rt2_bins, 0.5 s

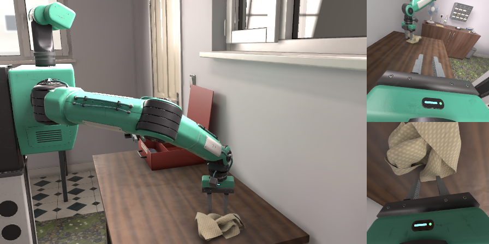R 594 -355 38, 0 0 -100, -91 41 0, 44. L 416 109 192, 1 -98 -18, -100 -1 0, 26. Base. Camera 130 -1332 618, 32 92 -23, 94 -33 -2

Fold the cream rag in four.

0 127 129 112 128 128 128 154 128 128 128 128 128 128 195 128 128 128
